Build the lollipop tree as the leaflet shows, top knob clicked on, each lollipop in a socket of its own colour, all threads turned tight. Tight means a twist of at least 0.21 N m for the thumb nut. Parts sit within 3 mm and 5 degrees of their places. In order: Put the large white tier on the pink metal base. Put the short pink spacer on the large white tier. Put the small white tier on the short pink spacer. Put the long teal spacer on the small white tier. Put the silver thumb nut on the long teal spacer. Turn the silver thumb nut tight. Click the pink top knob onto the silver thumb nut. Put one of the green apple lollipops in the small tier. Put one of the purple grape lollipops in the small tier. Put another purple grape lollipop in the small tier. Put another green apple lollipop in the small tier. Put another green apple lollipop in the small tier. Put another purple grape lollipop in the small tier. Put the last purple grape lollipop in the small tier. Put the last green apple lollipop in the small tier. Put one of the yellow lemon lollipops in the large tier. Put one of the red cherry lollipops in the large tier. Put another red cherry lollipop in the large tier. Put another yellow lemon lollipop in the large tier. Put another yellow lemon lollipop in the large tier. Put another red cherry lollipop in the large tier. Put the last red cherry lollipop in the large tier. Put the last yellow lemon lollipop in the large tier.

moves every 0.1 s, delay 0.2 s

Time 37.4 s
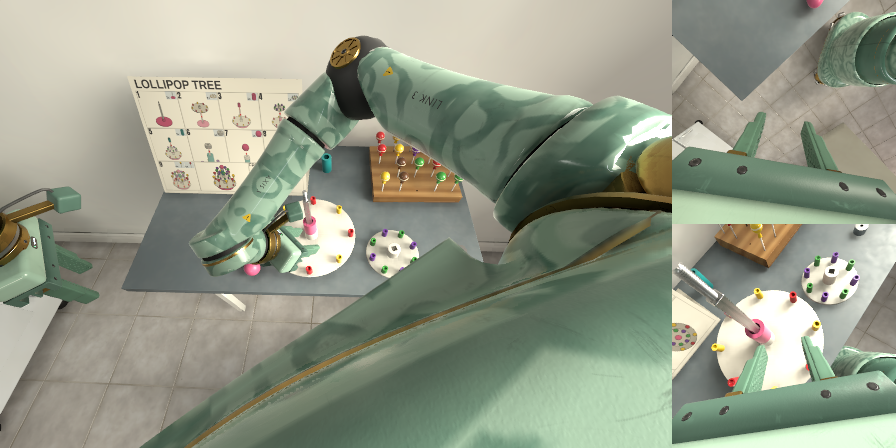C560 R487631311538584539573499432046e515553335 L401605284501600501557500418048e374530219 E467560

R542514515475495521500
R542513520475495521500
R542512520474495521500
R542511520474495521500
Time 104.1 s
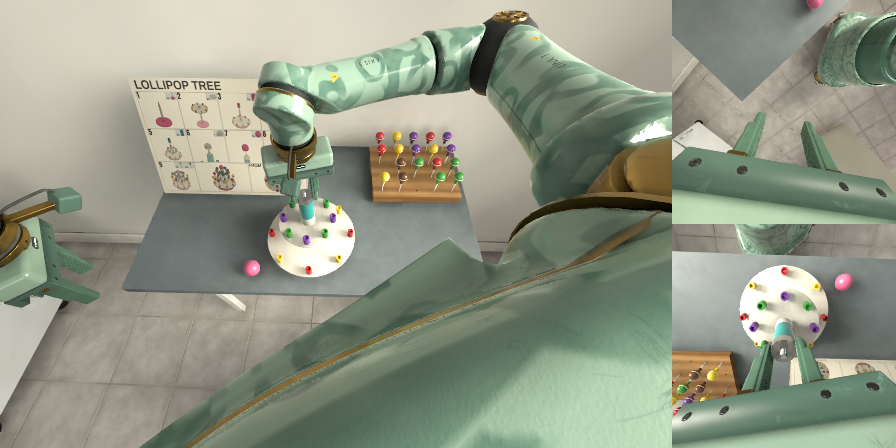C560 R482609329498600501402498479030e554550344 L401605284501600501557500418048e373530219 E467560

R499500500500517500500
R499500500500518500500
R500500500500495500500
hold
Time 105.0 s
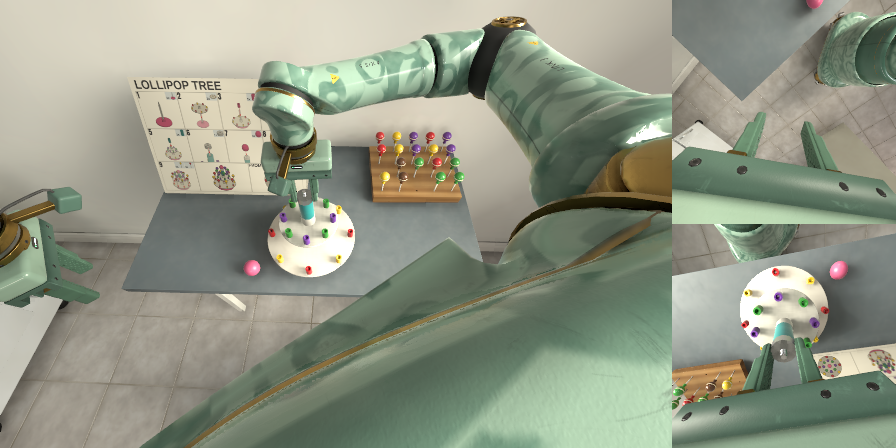C560 R483609329498600501400498492029e554551344 L401605284501600501557500418048e373530219 E467560

hold
hold
R500498500
R500495500
R500487499
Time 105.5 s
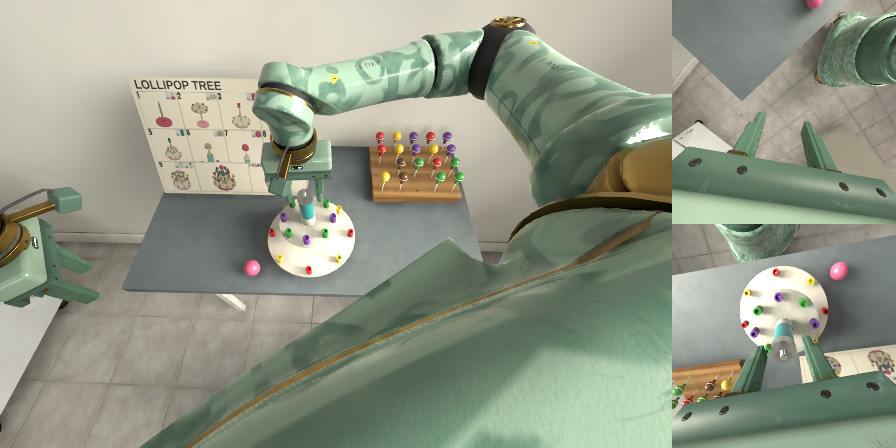C560 R482609329498600501400498491048e554551344 L401605284501600501557500418048e373530219 E467560

R500475497
R497477489500501500500
R492500474500504500500
R486524463500507500500
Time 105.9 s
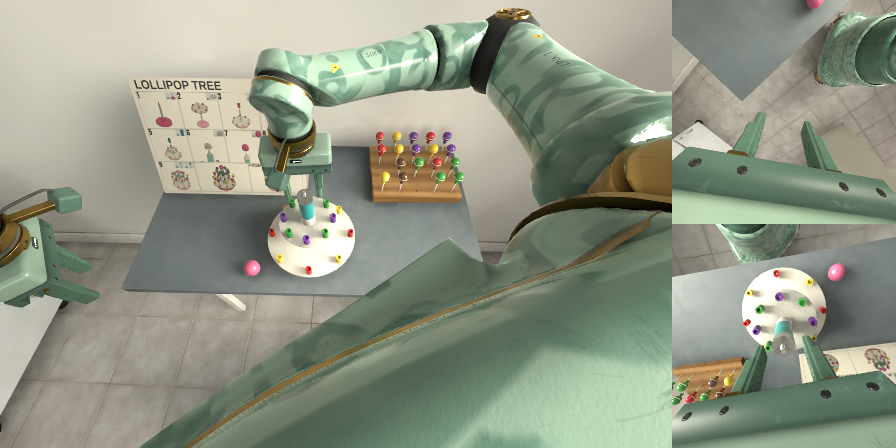C560 R482602328498600501400498491048e553547345 L401605284501600501557500418048e373530219 E467560

R480537463500509500500
R473538471500509500500
R465539482499509500500
R460538490499509501500
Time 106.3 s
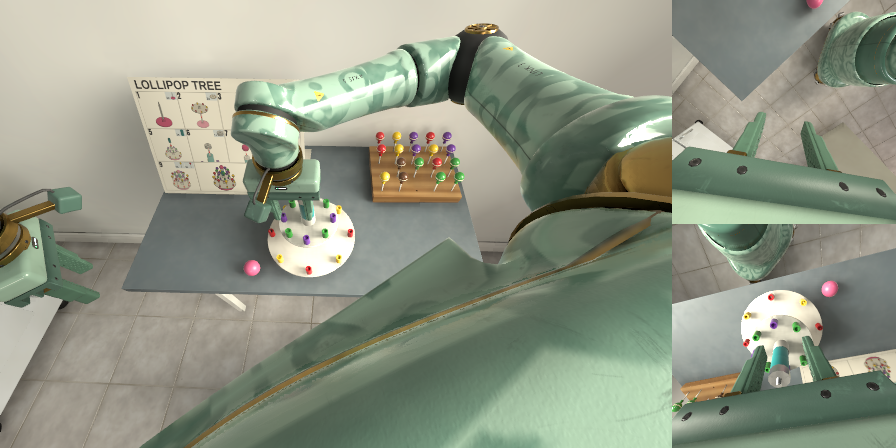C560 R476612314498600501400498502048e541557342 L401605284501600501557500418048e373530219 E467560

R458538494500510501500
R458537496501509501500e463518481
R459537496501509501500e464515479
R466535497500508501500e471516478
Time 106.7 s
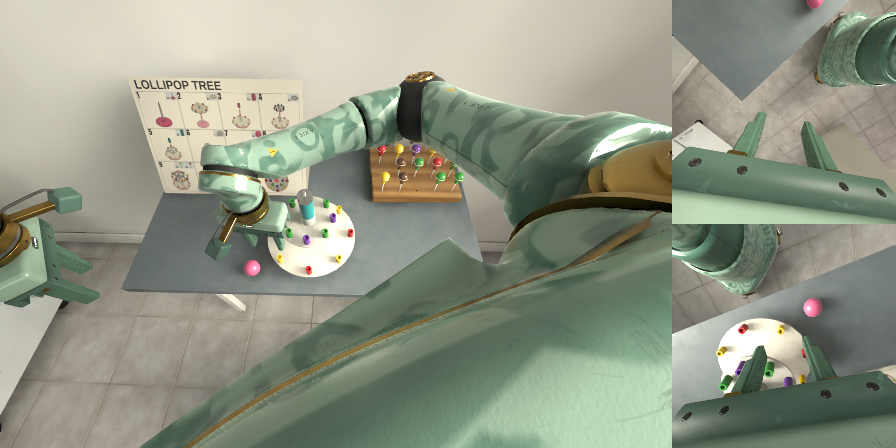C560 R459628310499600499401499516048e525568334 L401605284501600501557500418048e373530219 E467560

R480529499
R492521500
R498511501
hold
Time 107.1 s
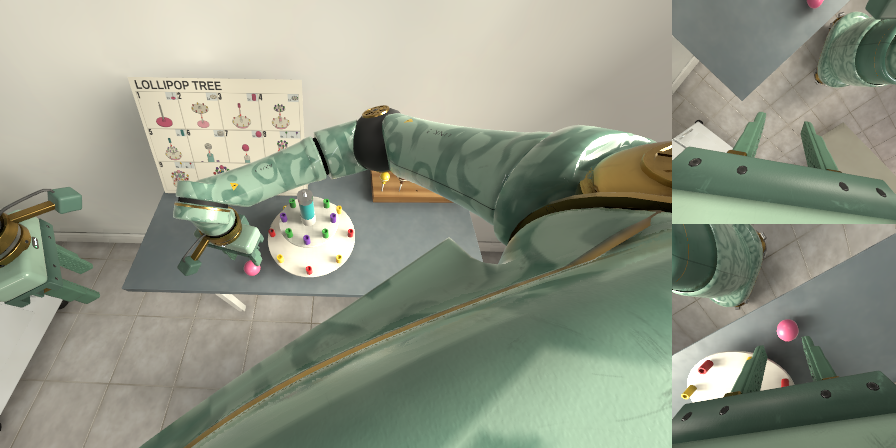C560 R447642309499600499403499525048e516574327 L401605284501600501557500418048e374530220 E467560

hold
hold
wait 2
R501499500
hold
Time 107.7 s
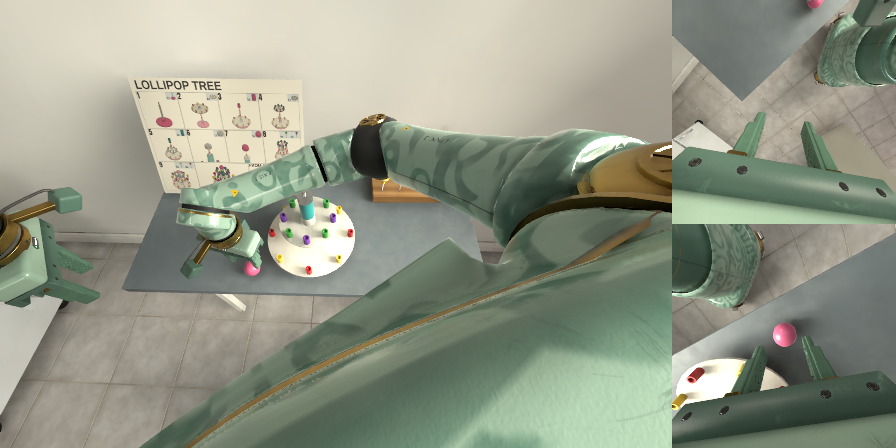C560 R446644309498600499403498524048e516574327 L401605284501600501557500418048e373530219 E467560

hold
R500503500500501500514
R500508500e498500499
R500515500e497501498
R500519500e497505496
R500521500
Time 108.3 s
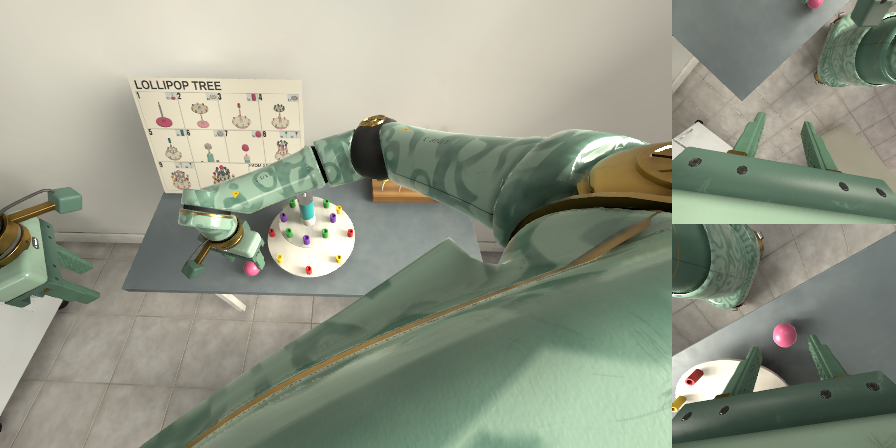C560 R446646309498600499403498525062e515574326 L401605284501600501557500418048e373530219 E467560

R500520500
R501517500
R500511500501500501500
hold
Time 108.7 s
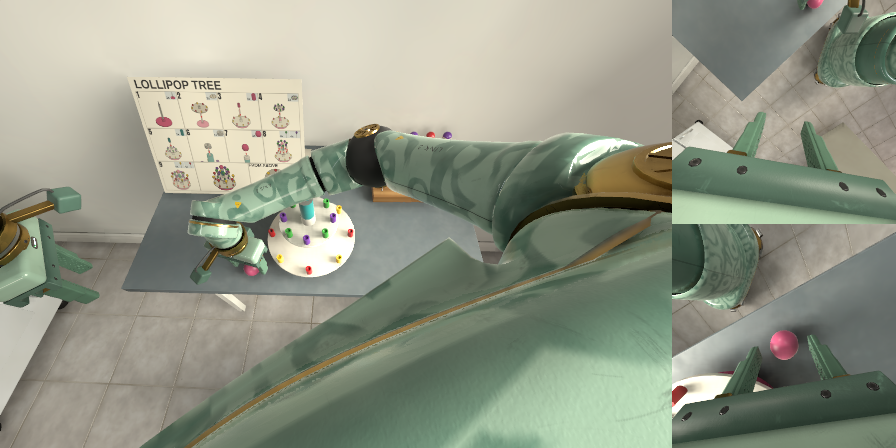C560 R446654309498600499403498525062e514578323 L401605284501600501557500418048e373530219 E467560

R500501500
hold
hold
R501499500500500500460
R501499500500500500460
